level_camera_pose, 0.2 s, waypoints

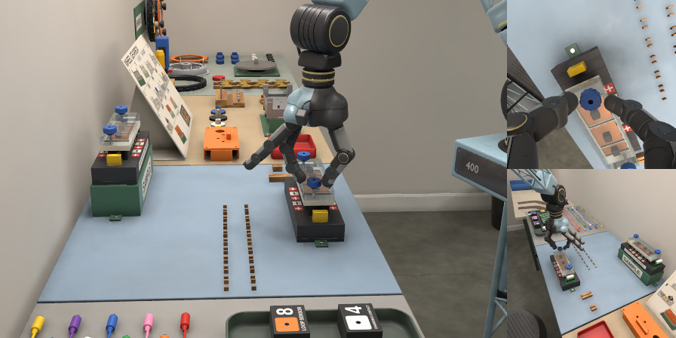R 118 435 1139, -1 100 0, -91 -1 42, 32, tips 0 -29 176, 30 123 158, 0 26 178, -30 125 157. Camera 558, 0 35 94, 100 0 0
R530609535499600500409499542032t500500500i500500500m500500500r500500500

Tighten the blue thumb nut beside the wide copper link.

R529609535499600500415500448031i500502499m500499500
